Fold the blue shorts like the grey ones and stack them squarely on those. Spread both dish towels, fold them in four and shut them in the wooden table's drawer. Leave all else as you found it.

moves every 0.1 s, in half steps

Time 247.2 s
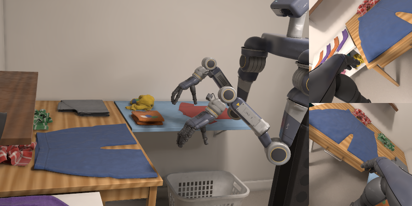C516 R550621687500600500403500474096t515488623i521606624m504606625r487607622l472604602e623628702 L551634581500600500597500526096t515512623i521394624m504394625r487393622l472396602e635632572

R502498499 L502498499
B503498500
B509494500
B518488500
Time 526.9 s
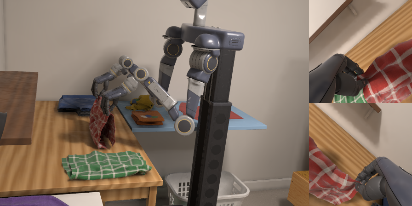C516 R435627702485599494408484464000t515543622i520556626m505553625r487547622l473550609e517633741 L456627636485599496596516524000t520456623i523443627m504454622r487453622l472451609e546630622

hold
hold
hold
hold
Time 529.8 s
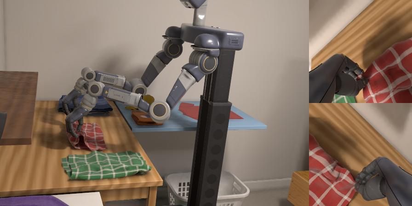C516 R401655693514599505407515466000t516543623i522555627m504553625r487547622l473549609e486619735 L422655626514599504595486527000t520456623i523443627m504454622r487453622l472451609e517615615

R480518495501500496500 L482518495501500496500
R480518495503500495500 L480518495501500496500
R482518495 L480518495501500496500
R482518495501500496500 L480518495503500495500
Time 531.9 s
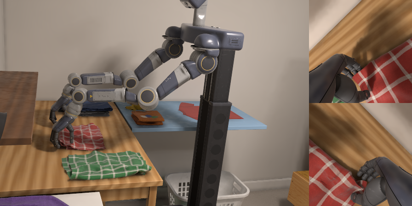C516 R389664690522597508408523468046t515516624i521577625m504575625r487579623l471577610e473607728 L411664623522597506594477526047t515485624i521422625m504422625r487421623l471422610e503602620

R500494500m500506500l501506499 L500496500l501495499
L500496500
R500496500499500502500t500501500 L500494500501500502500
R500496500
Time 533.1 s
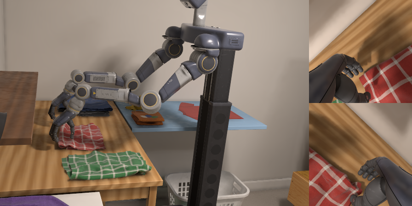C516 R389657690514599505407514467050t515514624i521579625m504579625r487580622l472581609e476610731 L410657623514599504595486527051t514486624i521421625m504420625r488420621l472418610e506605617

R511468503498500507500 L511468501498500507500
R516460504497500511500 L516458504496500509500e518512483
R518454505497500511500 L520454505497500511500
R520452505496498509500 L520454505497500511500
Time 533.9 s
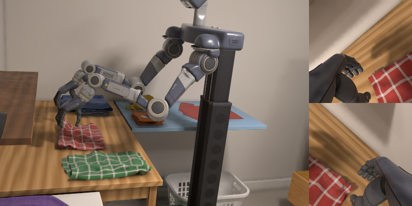C516 R394641691500600500406500466050t515514624i521579625m504579625r487580622l472581609e483617735 L415641624500600500596500527051t514486624i521421625m504420625r488420621l472418610e514612613

hold
hold
hold
B497505500
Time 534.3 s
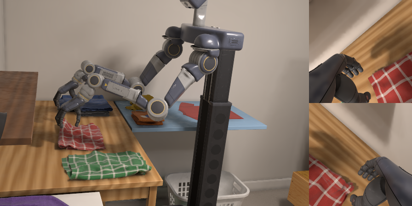C516 R394642691500600500406500466050t515514624i521579625m504579625r487580622l472581609e483617735 L415642624500600500596500527051t514486624i521421625m504420625r488420621l472418610e514612613

B492512500
B487521499
B483530499
B478538500
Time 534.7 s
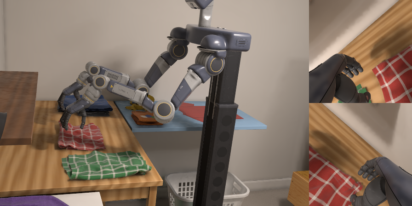C516 R403642684500600500406500466050t515514624i521579625m504579625r487580622l472581609e490617728 L424642617500600500596500527051t514486624i521421625m504420625r488420621l472418610e522612606

B474543500
B471548499
B469552499
B467555499
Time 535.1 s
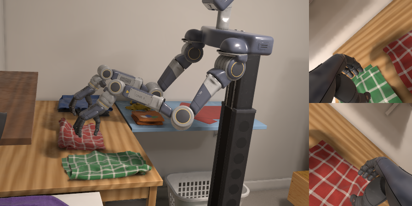C516 R422642666500600500406500466050t515514624i521579625m504579625r487580622l472581609e509617712 L443642600500600500596500527051t514486624i521421625m504420625r488420621l472418610e540612590

B466556499
B466557499
B467555499
B469552499
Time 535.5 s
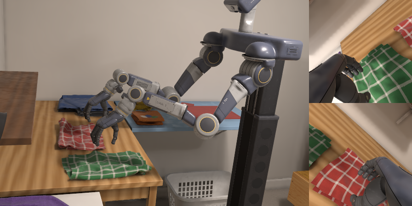C516 R444641647500600500406500467050t515514624i521579625m504579625r487580622l472581609e530617692 L465642580500600500596500526051t514486624i521421625m504420625r488420621l472418610e561612570

B471548499
B474543499
B478537499
B483529500
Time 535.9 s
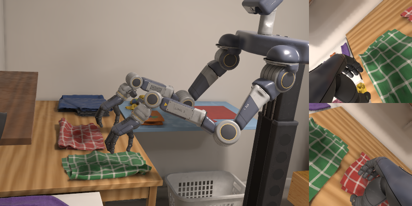C516 R460641633500600500406500467050t515514624i521579625m504579625r487580622l472581609e547617677 L480641566500600500597500526051t514486624i521421625m504420625r488420621l472418610e577612555

B487521500
B492513500
hold
hold
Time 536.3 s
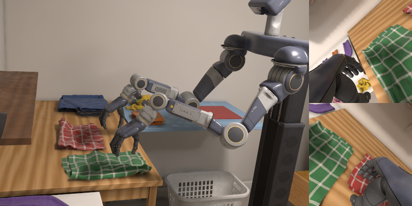C516 R464641629500600500406500467050t515514624i521579625m504579625r487580622l472581609e553617672 L484642562500600500597500526051t514486624i521421625m504420625r488420621l472418610e583611550

hold
L502498501
hold
hold
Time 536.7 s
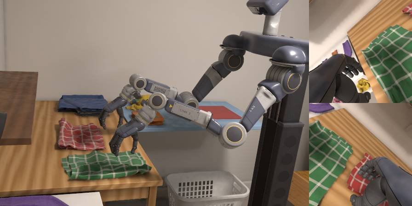C516 R463642630500600500406500467050t515514624i521579625m504579625r487580622l472581609e553617673 L484642563500600500597500526051t514486624i521421625m504420625r488420621l472418610e583612550

hold
hold
R501500502
hold
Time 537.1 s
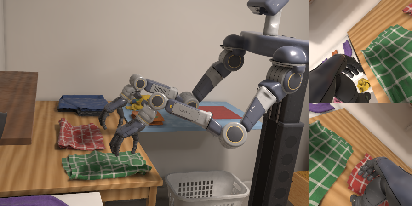C516 R463642630500600500406500467050t515514624i521579625m504579625r487580622l472581609e553617672 L484642563500600500597500526051t514486624i521421625m504420625r488420621l472418610e583612550

R509498504 L504498501
R537500513498500507500 L513496503501502502500
R563504525495500514500 L522496504499504502500
R572504530494500516500 L526496505499504502500
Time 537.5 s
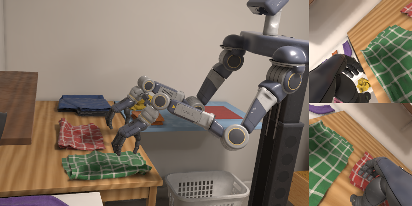C516 R472642633493600498406493467050t515514624i521579625m504579625r487580622l472581609e561623675 L487641563499600500597501524051t514486624i521421625m504420625r488420621l472418610e585613550

R573504532496500516500 L524496506501504502500
R570506531495500514500 L522496504501506502500
R570508529495502514500 L522496504499506502500
R570506529495500514500 L522496504499504502500
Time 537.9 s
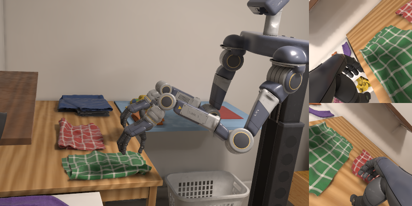C516 R487644640482598494407481468050t515514624i521579625m504579625r487580622l472581609e582632678 L491640565497600499598503520051t514486624i521421625m504420625r488420621l472418610e589616549

R572508530494500516500 L522496504501504502500
R576520529493500519500 L521496507499506502500
R580530528493502521500 L519496507499506502500
R583534529493502521500 L516494506501506502500
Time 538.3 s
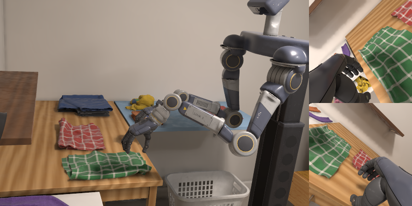C516 R503648646467594489411465470050t515514624i521579625m504579625r487580622l472581609e611633677 L495640566495600499599505516051t514486624i521421625m504420625r488420621l472418610e593619550

R584536527491500521500 L515496508501506502500
R582536528492500523500 L515496508499506504500
R577538525494502522500 L514496507499506504500
R557546520494502522500
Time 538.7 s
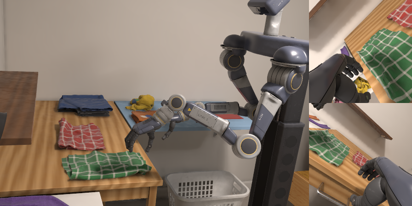C516 R520656651452586484418449474050t515514624i521579625m504579625r487580622l472581609e640623679 L498639567493600499599507512051t514486624i521421625m504420625r488420621l472418610e596621550

R537552513494502522500 L503498503
R526554512493502521500
R525552510493502519500
R527550507493502521500
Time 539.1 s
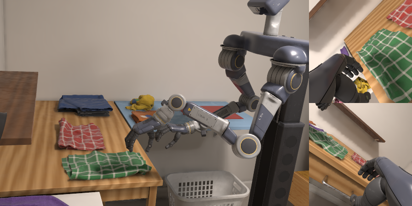C516 R525668654439577481427436478050t515514624i521579625m504579625r487580622l472581609e639617704 L498639568493600499599507512051t514486624i521421625m504420625r488420621l472418610e596621550

R528548505494502522500
R521530501
R508508498499500504500
hold
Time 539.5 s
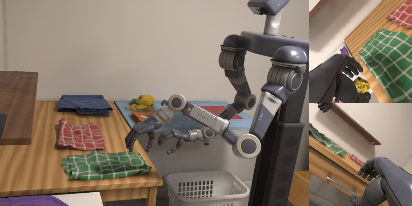C516 R528673654432571479432429479050t515514624i521579625m504579625r487580622l472581609e634617710 L498639567493600499599507512051t514486624i521421625m504420625r488420621l472418610e596621550

hold
hold
Rt512505501i501509500m500503501
Rt538525495i502523498m500516502r500510500l500503499
Rt552547480i504545486m500549495r498531497l496514496
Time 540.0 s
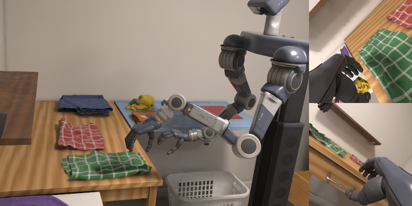C516 R528673654432571479432429479051t542528623i522596624m504590627r487586622l472583609e634617710 L498639568493600499599507512051t514486624i521421625m504420625r488420621l472418610e596621550

Rt540564463i505551474m501557486r496551486l492525490
Rt504567455i504537477m501551476r496549478l490531483
Rt486547466r497531480l493524484
Rt485521486i501506494r499512489
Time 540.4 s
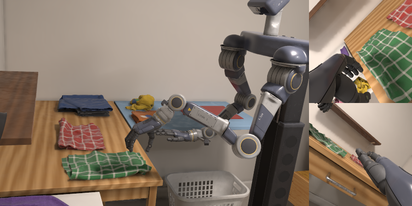C516 R528673654432571479432429479030t561601575i527641600m504650605r483641601l462618591e634617710 L498639568493600499599507512051t514486624i521421625m504420625r488420621l472418610e596621550

Rt492505498i500495503m500501499
Rt500498502i498474513m500483511r501492506l500498501
Rt501497503i497453511m500457515r502470515l502484508
Rt503495504i497451501m500449507r503449510l505465509
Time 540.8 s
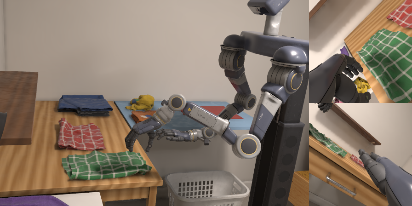C516 R528673654433571479432429479006t558601576i525614612m505631616r484630608l462614594e634617710 L498639568493600499599507512051t514486624i521421625m504420625r488420621l472418610e596621550

Rt506495502i498469495m500458497r503450499l506459500
Rm500477495r502469492l504469493
Rt504498501i500494497m500489497l502485493
Rm500494497r500496498l501494497
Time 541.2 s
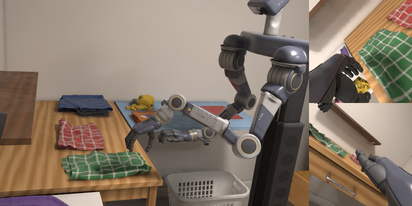C516 R528673654433571479432429479000t565596579i523581606m505587613r487580606l468570592e634617710 L498639568493600499599507512051t514486624i521421625m504420625r488420621l472418610e596621550

R500500500t500499501l500498499
R491514490498500507500
R482530478497500511500
R476536471495500514500
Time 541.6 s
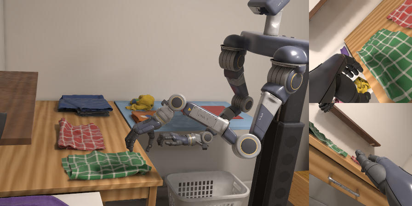C516 R525677651429567478436425481000t564596580i523580605m505584611r487579606l468569591e630620708 L498639568493600499599507512051t514486624i521421625m504420625r488420621l472418610e596621550

R476536471496500516500
R476536471495500514500
R476534471495500514500 L502498499
R476534471495500514500
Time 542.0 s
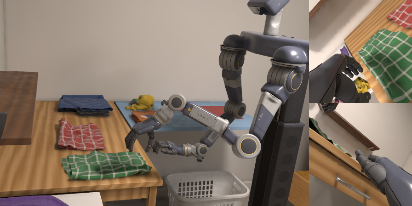C516 R519685645422557476445418483000t564595580i523580605m505584611r487579606l468569591e620627701 L498639567493600499599507512051t514486624i521421625m504420625r488420621l472418610e596621550

R476536473497500513500
R478530479498500509500
R480522487
R478518496
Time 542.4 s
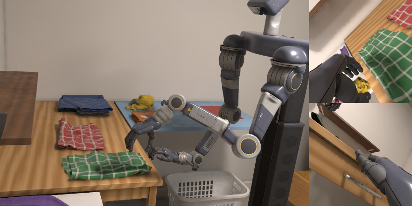C516 R513691641419553475450415485000t564595580i523580605m505584611r487579606l468569591e611632690 L498639567493600499599507512051t514486624i521421625m504420625r488420621l472418610e596621550

R479518497
R485516498
R493516498
R496516499
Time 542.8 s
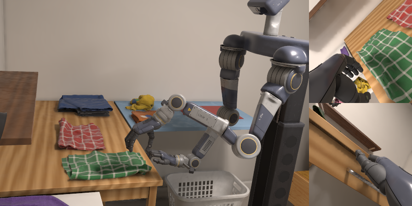C516 R510695640419553475449415484000t564595580i523580605m505584611r487579606l468569591e608633684 L498639567493600499599507512051t514486624i521421625m504420625r488420621l472418610e596621550

R496516499
R496514499
R498514501
R500514500
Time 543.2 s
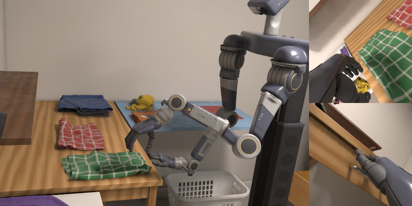C516 R509698640418552476450415485000t564595580i523580605m505584611r487579606l468569591e605634679 L498639567493600499599507512051t514486624i521421625m504420625r488420621l472418610e596621550

R499514498
R498516499
R498518499r500498499
R498522501l500499502
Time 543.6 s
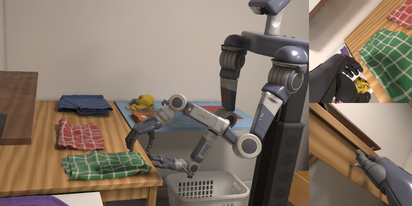C516 R509699640417551477451414484000t564595580i523581605m505584611r486581606l468570589e602634675 L498639567493600499599507512051t514486624i521421625m504420625r488420621l472418610e596621550

R498522499r501497499
R498520499r501496499l501497503
Rr501495499
Ri500497499r500494498
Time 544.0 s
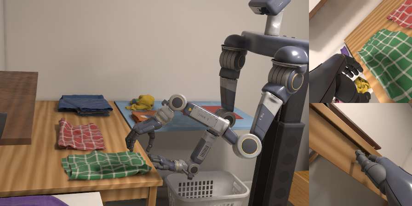C516 R510701640417551478451414484000t564595580i523582605m505584611r487581607l469569590e600634673 L498639567493600499599507512051t514486624i521421625m504420625r488420621l472418610e596621550

R495508497l500498503
Rr500494498
Rr500494498l500498504
Rm500490495r500496498l500498502
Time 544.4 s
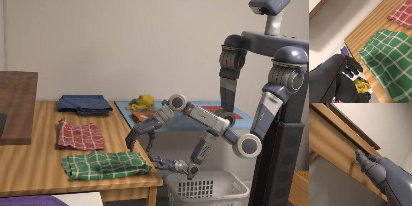C516 R509701640417551478452414485000t564595580i523581605m505584611r487580607l469568591e600634672 L498639567493600499599507512051t514486624i521421625m504420625r488420621l472418610e596621550

Ri500499500m500485492r500498499l500499500
Rm500486492
Ri499494495m500497498r500493494l500496497
Rt499501500i499493495m500496498r500492494
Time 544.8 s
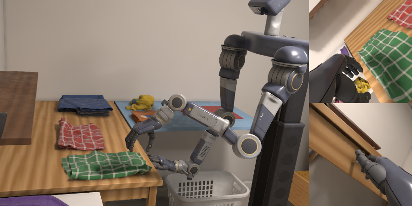C516 R509701640417551478451414484000t564595580i523579603m505571604r487578605l468567587e600634672 L498639567493600499599507512051t514486624i521421625m504420625r488420621l472418610e596621550

Rt497502500i500493495m500496497r500492495l500496498
Rt496502499i500494497m500495496r500493496l501496498
Rt496502499i500493497m500495496r500493496l501496498
Rt496502499i500493497m500495496r500493496l501496498
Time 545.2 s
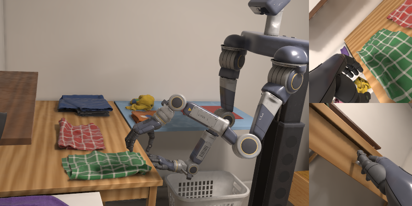C516 R508701640417551478451414484000t560598579i523573601m505565600r487574602l469565583e600634672 L498639567493600499599507512051t514486624i521421625m504420625r488420621l472418610e596621550

Rt496502499i500494497m500496496l501497498
Rt496502499
Ri499496497m500497497l500497499
Rt498500500l500496499
Ri500497498m500497497
Rt499500500i500497498r501497498l501496499
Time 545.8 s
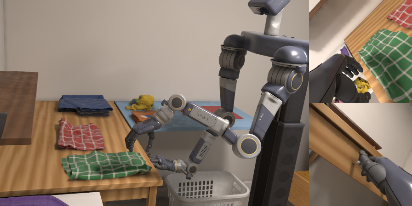C516 R508701640417552478451414484000t555600578i523568599m504562596r487570601l468565579e600634672 L498639567493600499599507512051t514486624i521421625m504420625r488420621l472418610e596621550

Ri500497498m500497497l501496499
Ri500497498r500497498
Ri500497498r500497498l501496499
Ri500497498m501497497
Ri500497498r500497498l501496499
Ri500497498
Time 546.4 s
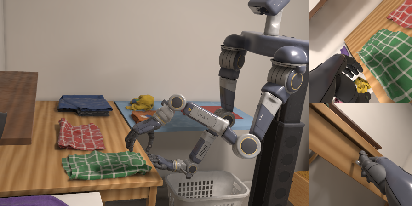C516 R508701640418552477451415484000t554600578i523565597m505560594r487568600l469564577e600634673 L498639567493600499599507512051t514486624i521421625m504420625r488420621l472418610e596621550

Rm500498497r500497498l500496499
R513508501i499497498
R515506502
R516504504r500497498l501497499
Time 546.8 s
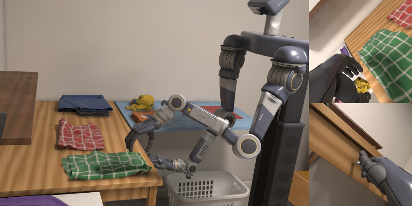C516 R508701639418553477450415484000t554600578i522563597m505560593r487566599l468564577e601634674 L498639567493600499599507512051t514486624i521421625m504420625r488420621l472418610e596621550

R518500505i500497498m500498498
R523500508
R525502508l500497499
R527502507i500498498m499498498r500498499
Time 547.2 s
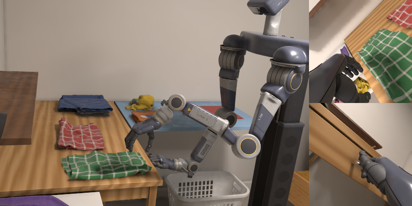C516 R510700640419553477449415484000t554600578i522561596m506559592r487565599l469563575e603634677 L498639567493600499599507512051t514486624i521421625m504420625r488420621l472418610e596621550

R527502509i500498498
R527502509
R527504509i500498498r501498499l501498499
R534504511
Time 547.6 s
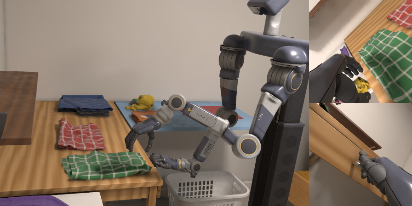C516 R514700641419553477449415484000t554600578i522561596m504558592r487564598l468563575e606634681 L498639567493600499599507512051t514486624i521421625m504420625r488420621l472418610e596621550

R545504515
R550504516r500498499l500498499
R550504516
R550504516
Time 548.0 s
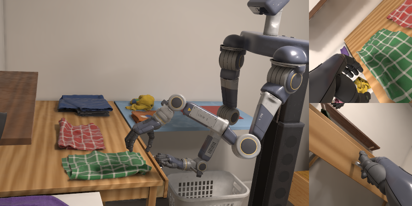C516 R522700644419553476449415484000t554600578i522560595m504558592r488562598l469563574e609633688 L498639567493600499599507512051t514486624i521421625m504420625r488420621l472418610e596621550

R548504516
R548504516
R548504516
R550504516e504494524
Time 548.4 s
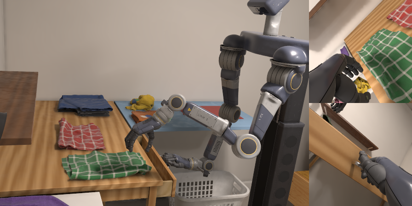C516 R530700646419553476449415484000t554600578i522560595m504558592r488562598l469563573e612631693 L498639567493600499599507512051t514486624i521421625m504420625r488420621l472418610e596621550

R548504516
R534504511
hold
Rr500499499
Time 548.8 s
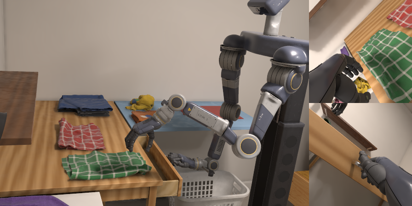C516 R536700648419553476449415484000t554600578i522560595m504558592r488562598l469563573e613630696 L498639567493600499599507512051t514486624i521421625m504420625r488420621l472418610e596621550

hold
R509504504
R521504507
R537504513
R545502515l500498499
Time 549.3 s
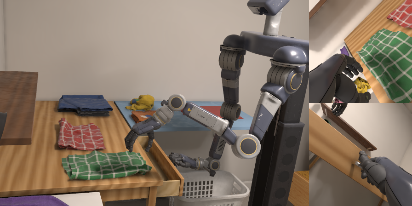C516 R538700649419553476449415484000t554600578i522560595m504558592r487562598l469563573e614630697 L498639567493600499599507512051t514486624i521421625m504420625r488420621l472418610e596621550

R545502515
R545502515r500499499
R545502515
R543502515
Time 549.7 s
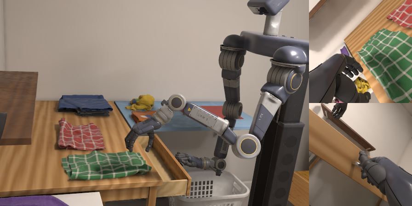C516 R547700651419553476449415484000t554600578i522560595m504557592r487561598l469562573e617628700 L498639567493600499599507512051t514486624i521421625m504420625r488420621l472418610e596621550

R543502515
R545502515
R545502515
R545502515
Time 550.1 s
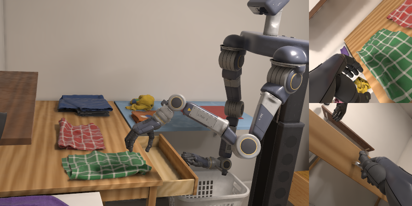C516 R553700653419553476449415484000t554600578i522560595m504557592r487561597l469562573e619627701 L498639567493600499599507512051t514486624i521421625m504420625r488420621l472418610e596621550

R545502515
R545500515
R543500513
R530500511
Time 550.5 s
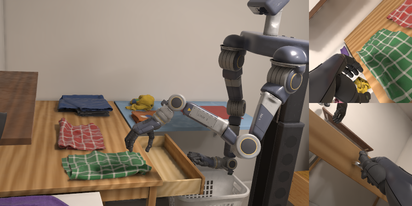C516 R562700656419553476449415484000t554600578i522560595m504557592r487561597l469562573e622626702 L498639567493600499599507512051t514486624i521421625m504420625r488420621l472418610e596621550

Ri500499499
Rm501499499r500499499
hold
R511500503i500499499
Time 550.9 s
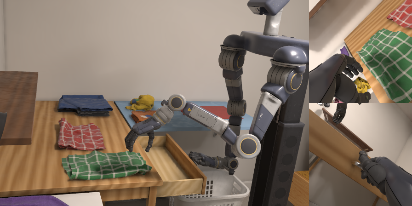C516 R563700657419553476449415484000t554600578i522559595m505557592r487561597l469562573e622626702 L498639567493600499599507512051t514486624i521421625m504420625r488420621l472418610e596621550

R516502504
R522502506
R527502507i500499499e499500502
R529502509e499500502
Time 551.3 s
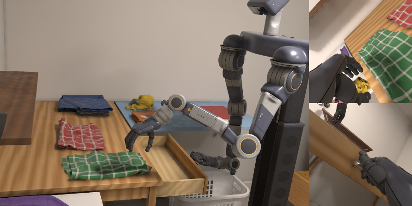C516 R565700657419553476449415484000t554600578i522559595m506557592r487561597l469562573e623626703 L498639567493600499599507512051t514486624i521421625m504420625r488420621l472418610e596621550

R527502509
R527500507
R525502508
R525502508
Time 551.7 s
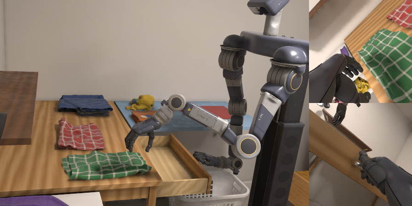C516 R569700658419553476449415484000t554600578i522559595m506557592r487561597l469562573e624625703 L498639567493600499599507512051t514486624i521421625m504420625r488420621l472418610e596621550

R527502507
R527500507
R520500505
hold
